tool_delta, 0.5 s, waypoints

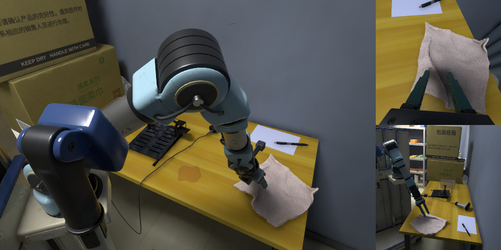R 231 644 561, 41 84 36, 67 -1 -74, 43. Camera 695, -2 57 82, 100 3 0

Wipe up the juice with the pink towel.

R481500528501500498511
